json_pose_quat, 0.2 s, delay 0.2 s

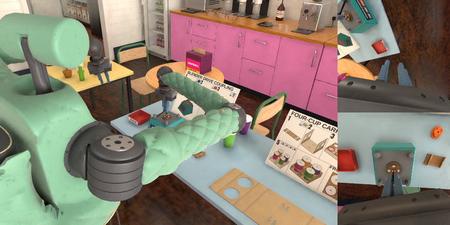R 772 212 185, 0 0 -100, 15 -99 0, 4. L 568 454 361, 28 12 -95, -72 68 -13, 24. Base. Camera -211 -656 946, 65 56 -51, 65 -76 -1
{"right": {"position": [0.772, 0.212, 0.185], "rotation": [0.000, 0.997, 0.077, -0.001], "gripper": 0.004}, "left": {"position": [0.568, 0.454, 0.361], "rotation": [0.152, -0.401, 0.903, -0.003], "gripper": 0.024}, "base": [0.000, 0.000, 0.000]}

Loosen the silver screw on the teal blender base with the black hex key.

{"right": {"position": [0.774, 0.215, 0.185], "rotation": [0.000, 0.930, -0.367, 0.002], "gripper": 0.000}}
